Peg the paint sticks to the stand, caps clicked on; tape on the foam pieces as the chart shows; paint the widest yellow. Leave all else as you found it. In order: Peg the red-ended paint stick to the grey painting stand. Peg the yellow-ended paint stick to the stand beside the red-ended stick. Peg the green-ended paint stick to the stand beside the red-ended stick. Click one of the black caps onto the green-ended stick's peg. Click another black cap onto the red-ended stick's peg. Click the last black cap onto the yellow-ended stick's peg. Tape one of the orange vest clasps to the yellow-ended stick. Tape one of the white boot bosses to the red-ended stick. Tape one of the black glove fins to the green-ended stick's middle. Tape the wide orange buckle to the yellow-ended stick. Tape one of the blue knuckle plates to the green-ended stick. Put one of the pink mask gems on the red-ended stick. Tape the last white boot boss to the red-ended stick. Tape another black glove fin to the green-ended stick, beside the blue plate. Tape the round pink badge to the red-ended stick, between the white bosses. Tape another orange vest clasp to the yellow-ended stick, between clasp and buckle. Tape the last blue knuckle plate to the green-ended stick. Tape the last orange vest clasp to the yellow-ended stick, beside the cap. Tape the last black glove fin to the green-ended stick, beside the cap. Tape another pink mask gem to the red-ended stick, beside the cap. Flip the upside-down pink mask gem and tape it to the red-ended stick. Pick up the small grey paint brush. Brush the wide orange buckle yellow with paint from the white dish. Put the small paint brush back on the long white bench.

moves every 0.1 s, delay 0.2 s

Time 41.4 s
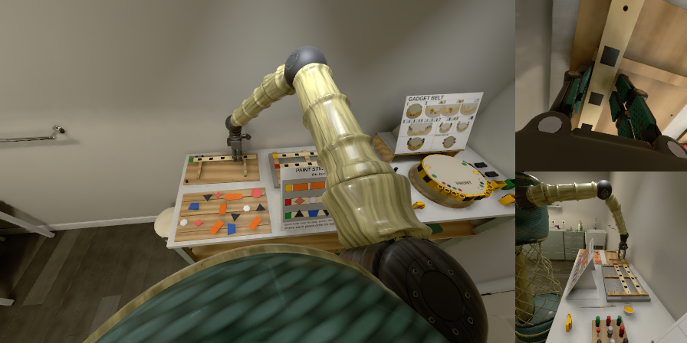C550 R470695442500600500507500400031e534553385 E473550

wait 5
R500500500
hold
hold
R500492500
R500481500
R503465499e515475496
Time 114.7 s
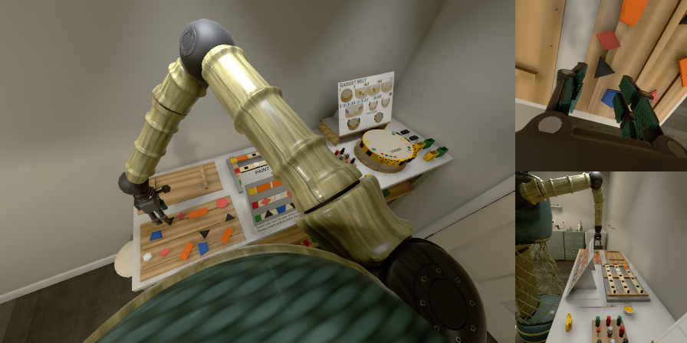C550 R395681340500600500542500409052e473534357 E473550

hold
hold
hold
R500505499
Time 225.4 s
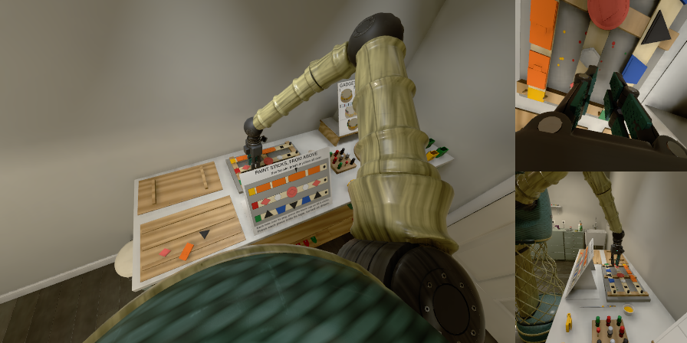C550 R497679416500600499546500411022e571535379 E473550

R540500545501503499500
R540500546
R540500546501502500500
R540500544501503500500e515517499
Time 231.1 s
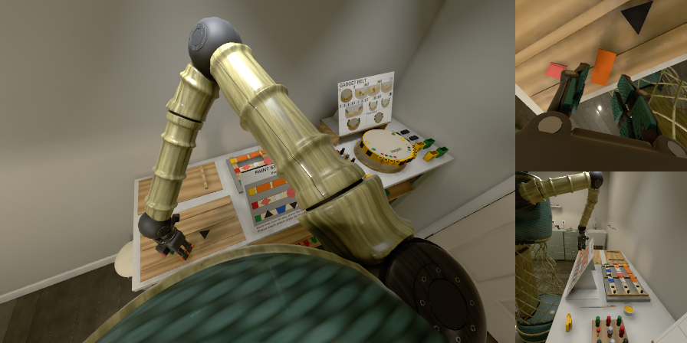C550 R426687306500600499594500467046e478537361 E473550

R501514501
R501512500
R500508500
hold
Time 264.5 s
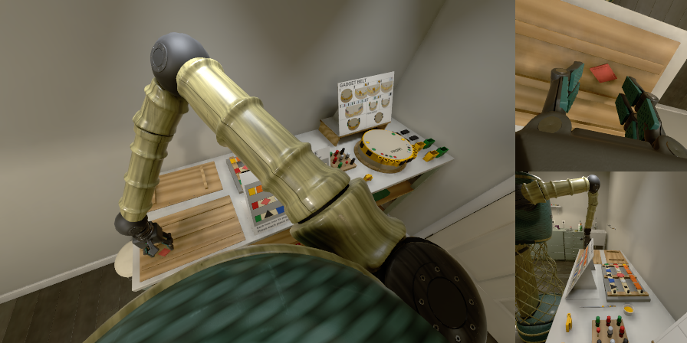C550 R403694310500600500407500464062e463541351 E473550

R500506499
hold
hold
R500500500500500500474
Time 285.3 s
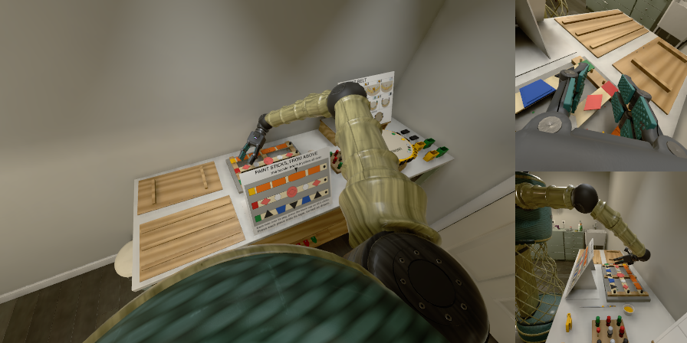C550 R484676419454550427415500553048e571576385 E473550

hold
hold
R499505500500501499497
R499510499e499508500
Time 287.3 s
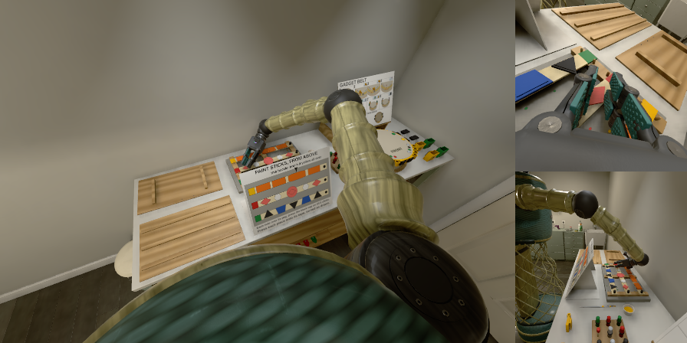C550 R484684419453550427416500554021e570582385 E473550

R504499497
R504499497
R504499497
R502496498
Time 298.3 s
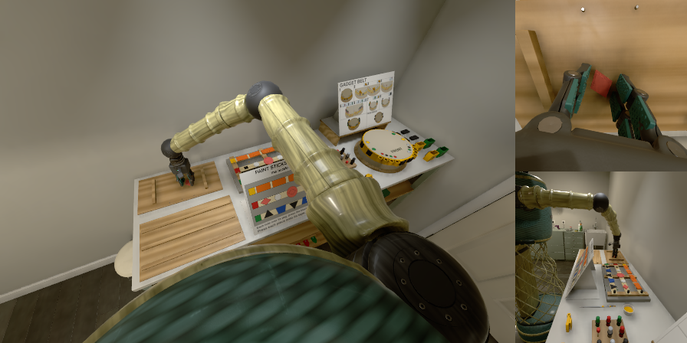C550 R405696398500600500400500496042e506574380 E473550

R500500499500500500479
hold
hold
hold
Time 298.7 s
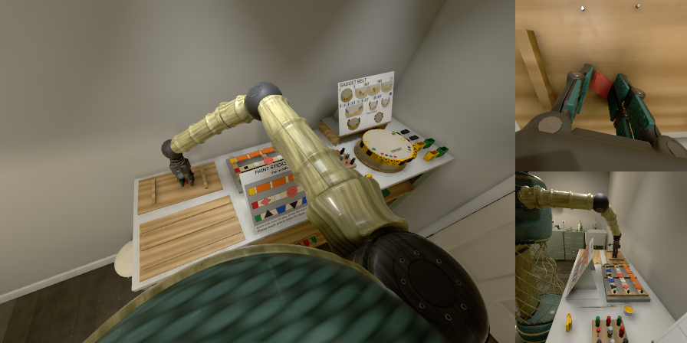C550 R405696398500600500400500496027e506574380 E473550

hold
hold
R500499500
R500494500500500500497
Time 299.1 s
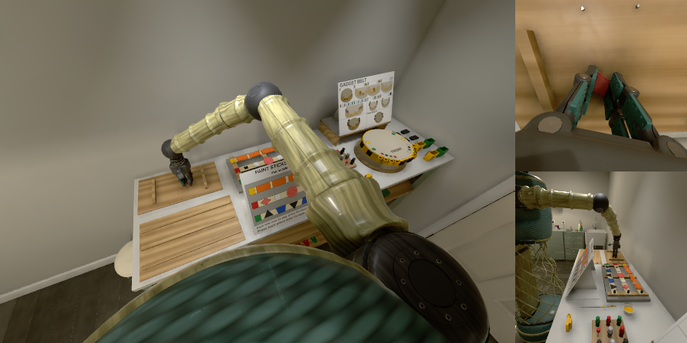C550 R405696398500600500400500496022e506574380 E473550

R500489500
R500486500500500500496e503492501
R500487500500500500490e504495502
R500493500500500500510
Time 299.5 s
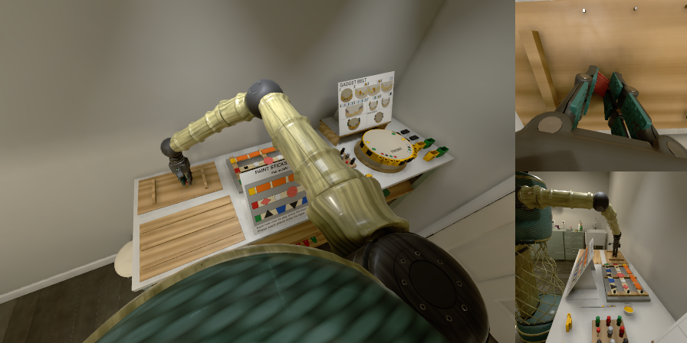C550 R406693398500600500400500496021e506572381 E473550

R500498500
R499502498500500500505
R499499500
hold
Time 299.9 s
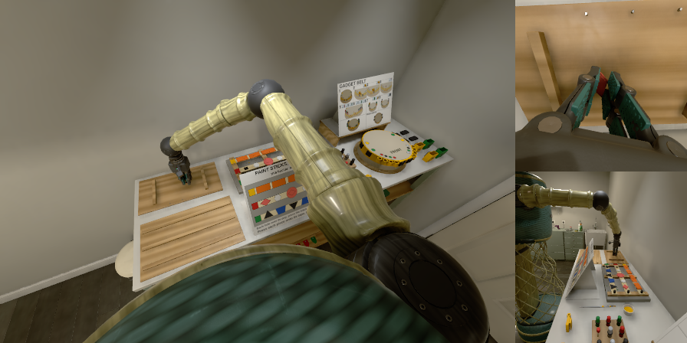C550 R405692398500600500400500496015e507572381 E473550

hold
hold
R500500500500493500526
R500501500500485500500
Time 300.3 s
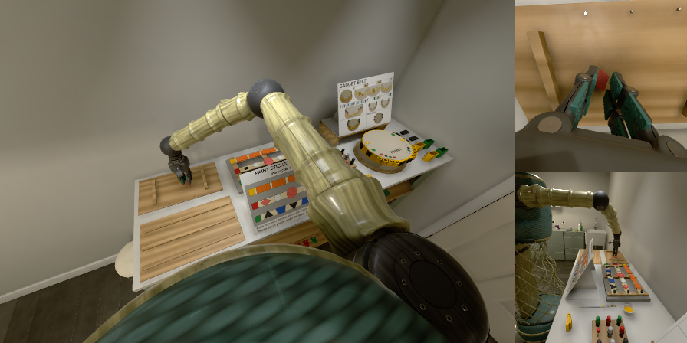C550 R405692398500600500400500496021e507572381 E473550

R501502500500478500500e502505501
R501503500500472500500
R501504500500473500500
R501506499500477500500
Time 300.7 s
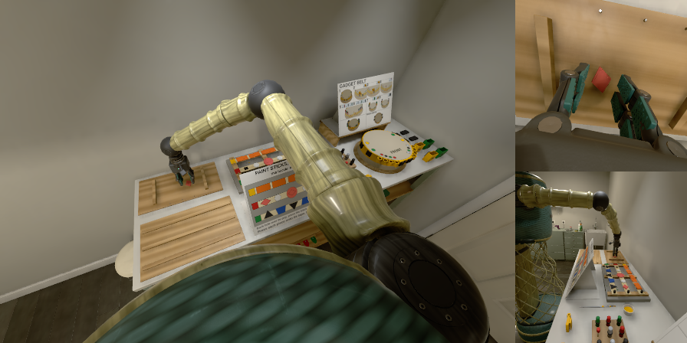C550 R406693398500600500406500466047e508574381 E473550

R501508499500484500500
R501510500500491500500e500511500
R500510500e500512500
R500509500
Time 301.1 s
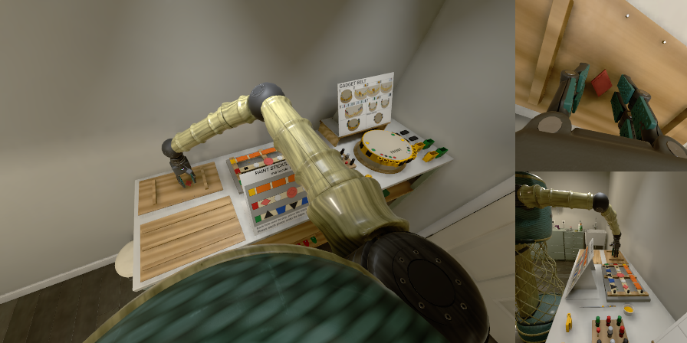C550 R406697398500600500418500443047e508577381 E473550

hold
R500503499
hold
hold
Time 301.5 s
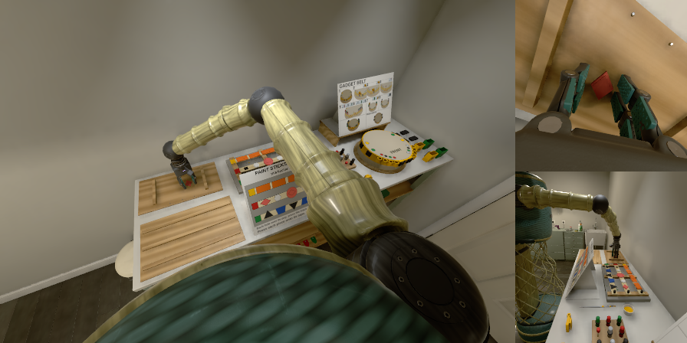C550 R406698398500600500418500443047e508578381 E473550

R498501500500497500500
R497500500500495500490
R497500500499496500473
hold
hold
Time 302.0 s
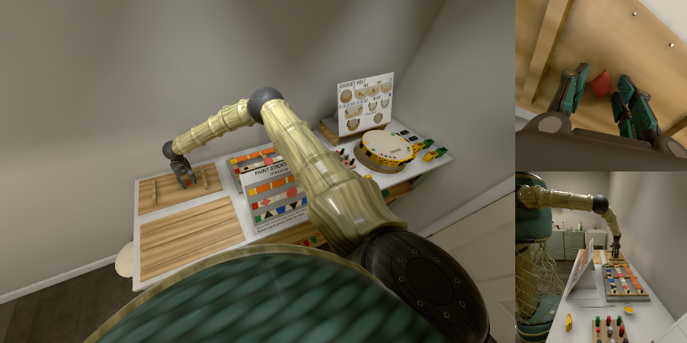C550 R405698398500600500421500439036e507578381 E473550

hold
R500500500
hold
R500497499
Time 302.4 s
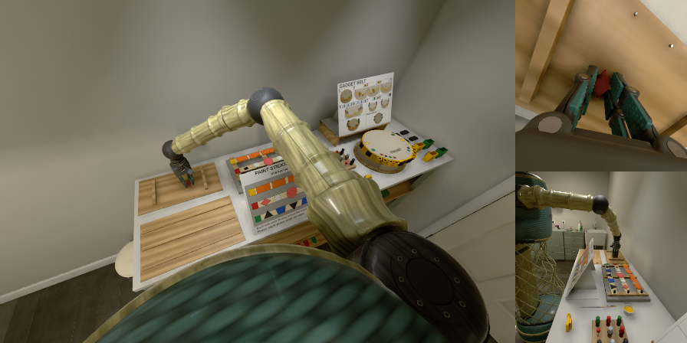C550 R405698398500600500421500438022e507578381 E473550

R500494499
R500491500
R500490500
R499490500
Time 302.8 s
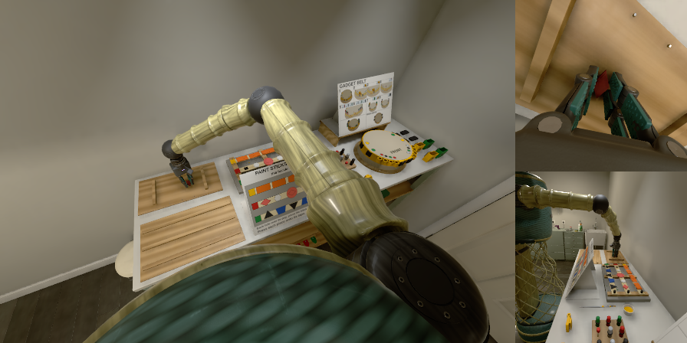C550 R405696398500600500421500439021e508577381 E473550

R499491500e502498501
hold
hold
hold
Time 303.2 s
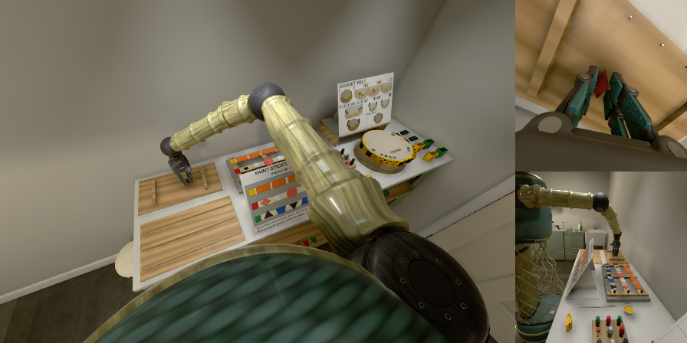C550 R405692398500600500421500438021e509575381 E473550

R500492500
R502484501500499500500
R511474503500495500500
R523471505500489500500e527480507
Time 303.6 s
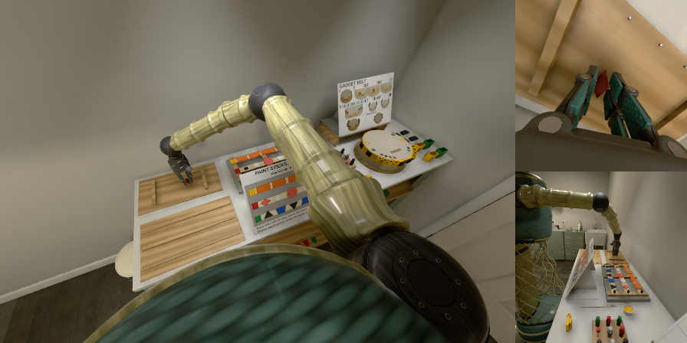C550 R405690398500600500421500438021e510573382 E473550

R538478510500482500500e541483509
R551492513500476500500e548492510
R557499514500474500500e552496509
R557500514499473500500e552495506
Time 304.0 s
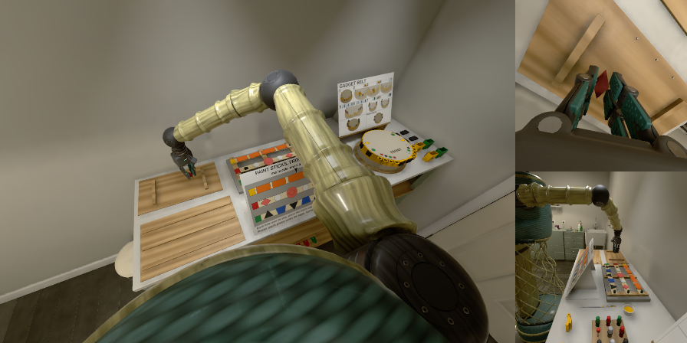C550 R417680401500600500435500424021e526565385 E473550

R556500513499473499500e552495503
R556498514500473499500e552496501
R556498514500474500500e552496499
R557500514500474500500e552497497
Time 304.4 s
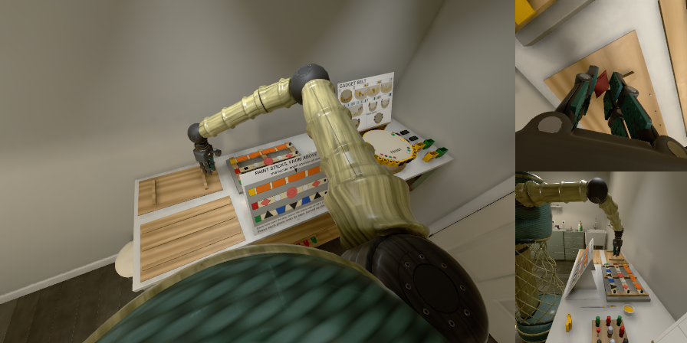C550 R442680407500600500471500404021e548563387 E473550

R557499514500473499500e550497495
R555499514500473499500e549499493
R552501512499475499500e545501492
R546503511499478499500e538502492
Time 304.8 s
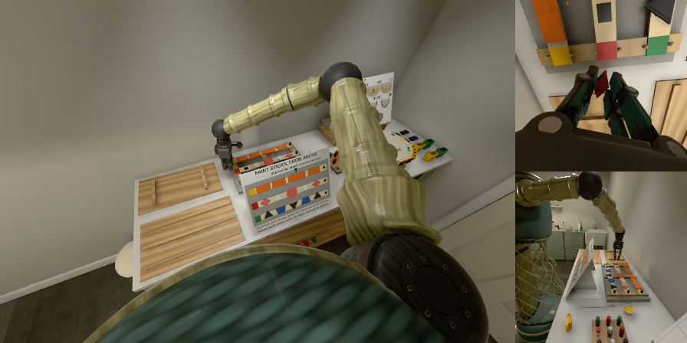C550 R466680413500600501510501401021e570563384 E473550

R530508507500485500500
R514511503500493500500
R504508501
hold
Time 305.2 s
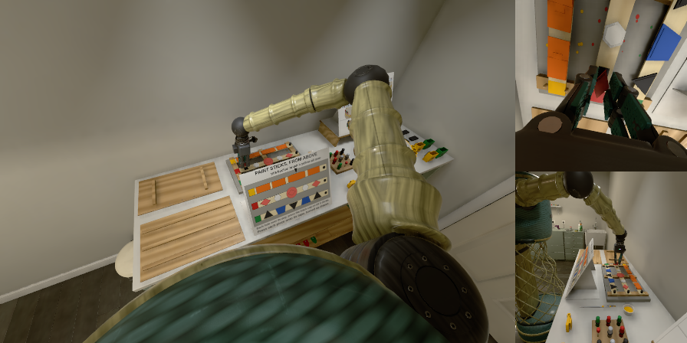C550 R483683417499600500537500407021e581565382 E473550

hold
hold
hold
hold
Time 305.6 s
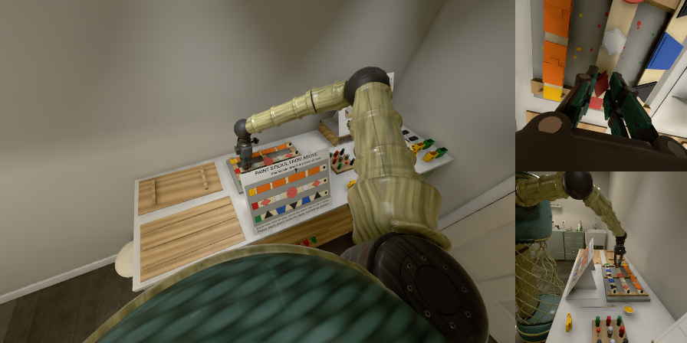C550 R483684418500600500537500407021e581565382 E473550

R499499499
R499499499
hold
hold
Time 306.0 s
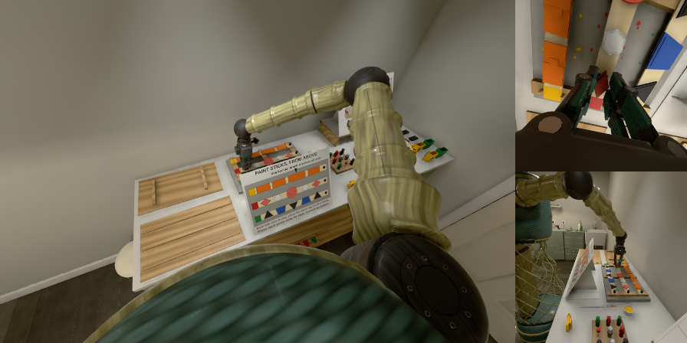C550 R483684417500600500537500407021e581565382 E473550

R499505499500499500500
R499510499
R499512499
R499509500501500500515
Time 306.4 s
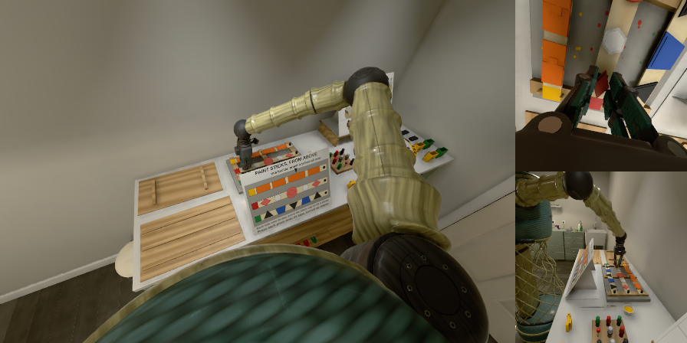C550 R483686417500600500538500408021e580566382 E473550

R500505499
R501501499500500500500
hold
hold
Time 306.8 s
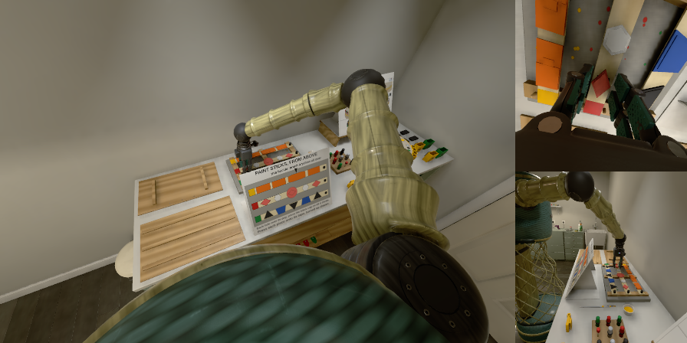C550 R483689417500600500538500408036e579566383 E473550

R499498500
R499495500
R499493499
R500493499
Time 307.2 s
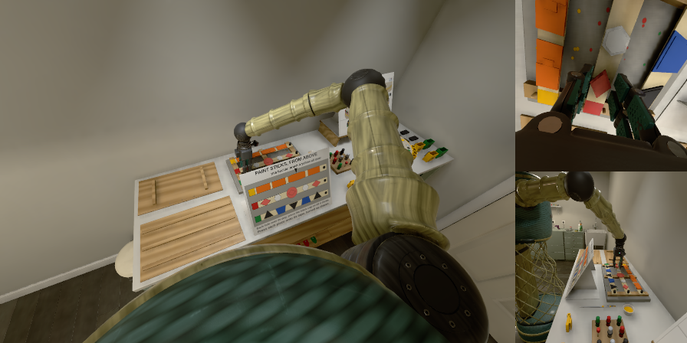C550 R483688417500600500538500408036e579566383 E473550

hold
hold
R499500500500500500478
hold
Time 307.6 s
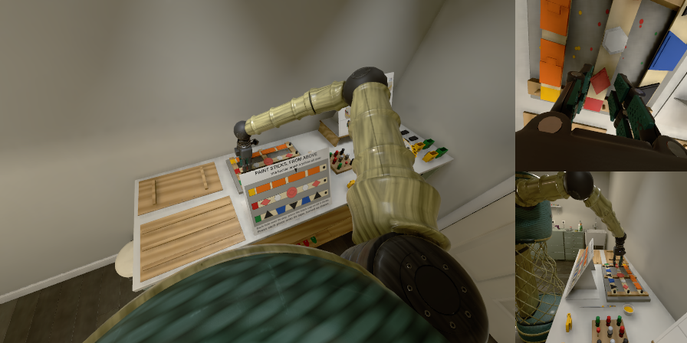C550 R483686417500600500538500408036e580565383 E473550

R500499499
R500499499e501503500
Re501503500
R499502500
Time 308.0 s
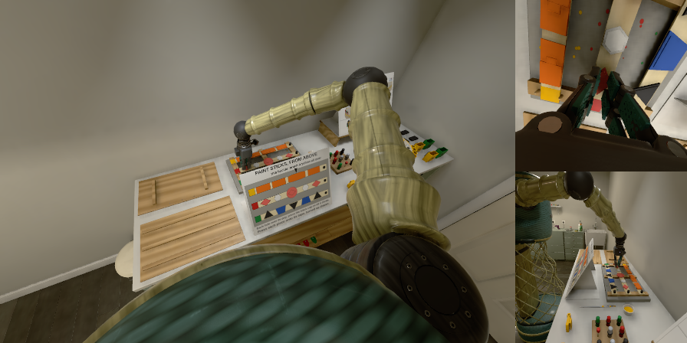C550 R483686417500600500538500408014e580565382 E473550

R499504500
R500506499
R500505499
R500503499
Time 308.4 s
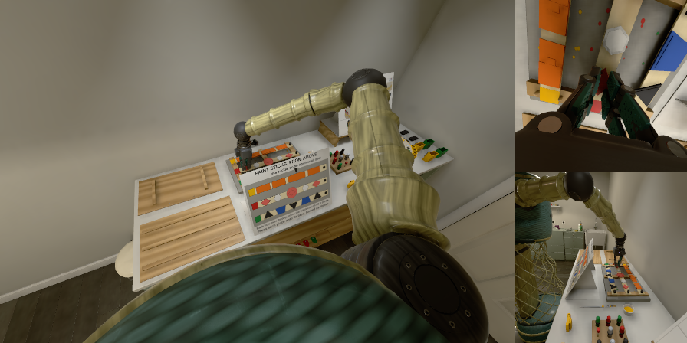C550 R483688417500600500538500408014e580566383 E473550

hold
hold
R500495499
R503487500500501500500
R514479501500506500500e519490494
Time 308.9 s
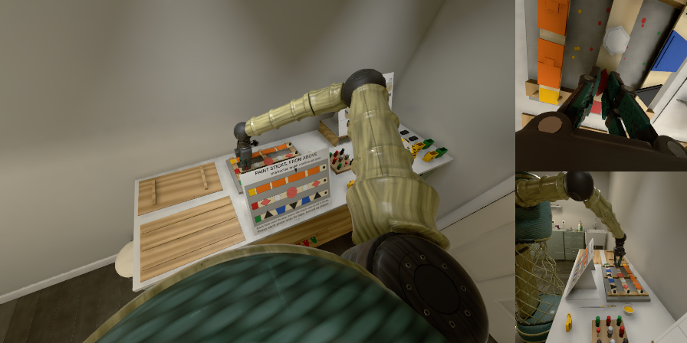C550 R483687417500600500538500408014e580566383 E473550

R529478501499512499540e531491490
R547484503499519499540e543493485
R558492504499524500540e550498481
R563497505498526500538e552501478
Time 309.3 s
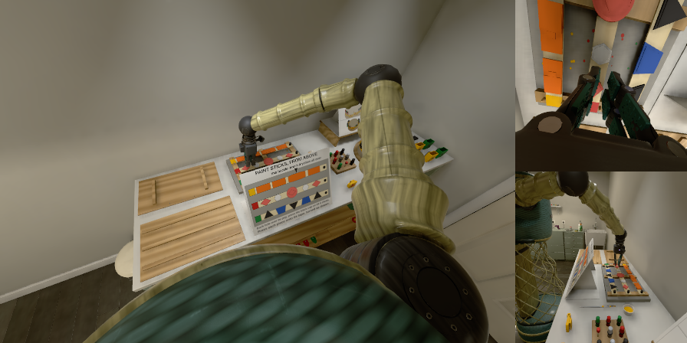C550 R492679418500600500526500404022e587562380 E473550

R563497505498526500500e550501476
R562496505499526499500e548501474
R562496503499525499500e545503473
R562496504499526500500e544504471
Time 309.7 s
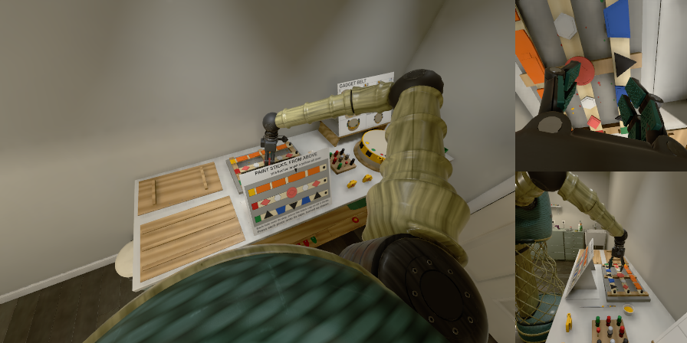C550 R518678420499600498488498401070e609562370 E473550

R562497504499526500500e543507469
R562497504498525500500
R562496504498525500500
R561496503499526500500
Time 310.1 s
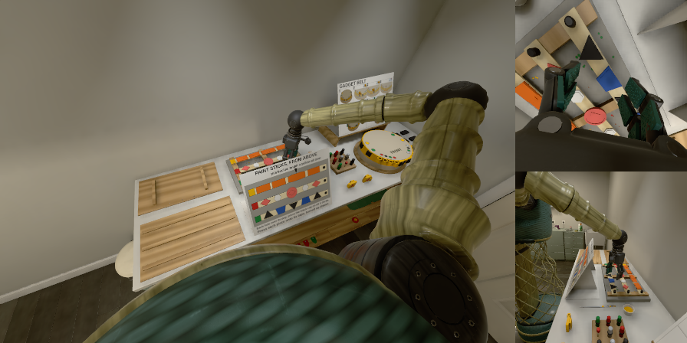C550 R549677422497600497447496415070e633565354 E473550

R561496500499527500500
R558498493499527500500
R553499488500527500500
R539499487500521500500
